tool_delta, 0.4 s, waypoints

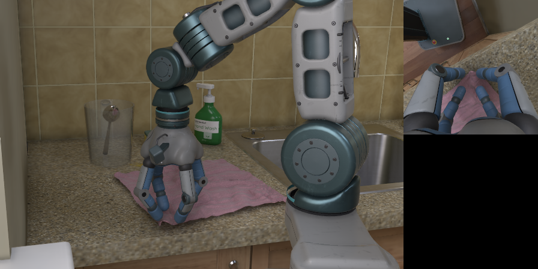R -44 408 911, 0 100 0, -54 0 84, 38, tips 0 -29 157, 28 0 157, 0 28 157, -28 0 157. Camera 1355, 1 28 96, 100 -3 0

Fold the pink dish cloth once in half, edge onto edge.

R514494502500500500499t500500500i501500500m500500500r500500500
